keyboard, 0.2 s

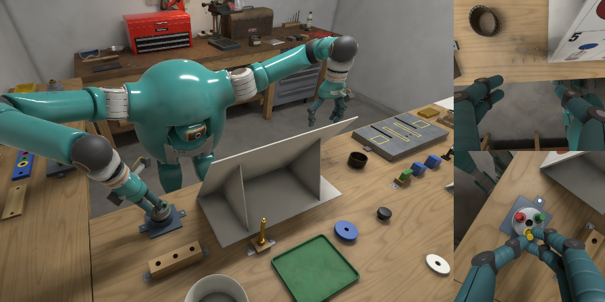R -205 519 416, 23 95 19, 87 -11 -48, 0, tips 0 -9 144, 12 10 147, -12 1 144. L 326 449 735, -1 100 1, -94 -1 -33, 74, tips 0 46 145, 12 -45 146, -12 -45 146. Base. Camera 603, -1 62 78, 100 1 0

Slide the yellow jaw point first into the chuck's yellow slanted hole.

R> r3 thumb 0 -5 1 index 0 6 1 middle 0 4 1 L> d27 f11 s14
